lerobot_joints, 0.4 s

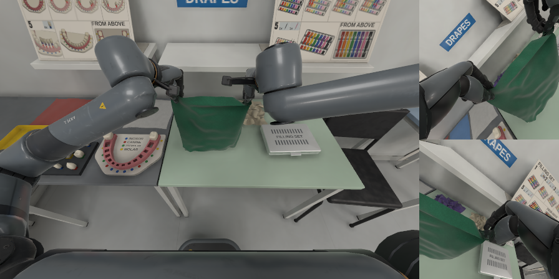R joints 116 78 -111 140 51 -68 106, 535 -122 1114, 20 -1 -98, 97 -14 20, 0, tips 17 42 122, 24 55 124, 6 54 123, -14 43 57. L joints 42 56 -33 136 41 -85 50, 534 103 1117, 21 -2 -98, -93 31 -20, 0, tips 14 -39 124, 24 -52 125, 6 -53 126, -14 -43 56. Torso joints 674. Base. Head 0 52. Camera 125 0 1421, 61 0 -79, 0 -100 0
{"right_j1.pos": 115.7, "right_j2.pos": 78.4, "right_j3.pos": -111.0, "right_j4.pos": 140.0, "right_j5.pos": 50.8, "right_j6.pos": -68.1, "right_j7.pos": 105.6, "right_grip.pos": 0, "right_thumb_x.pos": 17.0, "right_thumb_y.pos": 42.4, "right_thumb_z.pos": 121.7, "right_index_x.pos": 24.3, "right_index_y.pos": 55.5, "right_index_z.pos": 123.7, "right_middle_x.pos": 5.6, "right_middle_y.pos": 54.4, "right_middle_z.pos": 123.0, "right_ring_x.pos": -13.6, "right_ring_y.pos": 42.9, "right_ring_z.pos": 56.9, "left_j1.pos": 42.2, "left_j2.pos": 56.4, "left_j3.pos": -32.5, "left_j4.pos": 136.4, "left_j5.pos": 41.3, "left_j6.pos": -85.4, "left_j7.pos": 50.5, "left_grip.pos": 0, "left_thumb_x.pos": 14.4, "left_thumb_y.pos": -38.7, "left_thumb_z.pos": 124.5, "left_index_x.pos": 23.9, "left_index_y.pos": -52.0, "left_index_z.pos": 125.4, "left_middle_x.pos": 5.6, "left_middle_y.pos": -53.0, "left_middle_z.pos": 125.5, "left_ring_x.pos": -13.6, "left_ring_y.pos": -43.3, "left_ring_z.pos": 56.0, "t1.pos": 673.5, "forward.pos": 0.0, "left.pos": 0.0, "turn_left.pos": 0.0, "pan.pos": 0.1, "tilt.pos": 52.1}

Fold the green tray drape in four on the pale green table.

{"right_j1.pos": 115.7, "right_j2.pos": 78.4, "right_j3.pos": -111.0, "right_j4.pos": 140.0, "right_j5.pos": 50.8, "right_j6.pos": -68.1, "right_j7.pos": 105.6, "right_grip.pos": 0, "right_thumb_x.pos": 18.5, "right_thumb_y.pos": 51.6, "right_thumb_z.pos": 118.2, "right_index_x.pos": 23.3, "right_index_y.pos": 49.9, "right_index_z.pos": 121.6, "right_middle_x.pos": 5.6, "right_middle_y.pos": 50.5, "right_middle_z.pos": 120.9, "right_ring_x.pos": -13.3, "right_ring_y.pos": 42.2, "right_ring_z.pos": 57.2, "left_j1.pos": 42.3, "left_j2.pos": 56.4, "left_j3.pos": -32.5, "left_j4.pos": 136.4, "left_j5.pos": 41.3, "left_j6.pos": -85.4, "left_j7.pos": 50.5, "left_grip.pos": 0, "left_thumb_x.pos": 19.2, "left_thumb_y.pos": -59.0, "left_thumb_z.pos": 116.8, "left_index_x.pos": 22.9, "left_index_y.pos": -40.1, "left_index_z.pos": 121.3, "left_middle_x.pos": 5.6, "left_middle_y.pos": -43.4, "left_middle_z.pos": 120.6, "left_ring_x.pos": -13.4, "left_ring_y.pos": -43.4, "left_ring_z.pos": 56.0, "t1.pos": 673.5, "forward.pos": 0.0, "left.pos": 0.0, "turn_left.pos": 0.0, "pan.pos": 0.1, "tilt.pos": 52.1}
